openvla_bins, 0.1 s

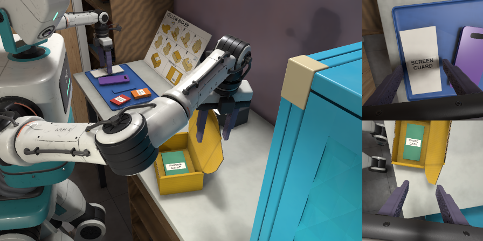R 83 39 875, -9 70 71, 98 -7 19, 60. L -384 -273 1705, -2 83 56, 54 48 -69, 88. Base. Camera 780, 2 -83 -56

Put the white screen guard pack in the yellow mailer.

128 128 128 128 128 128 120 127 132 131 128 128 128 175 128 128 128
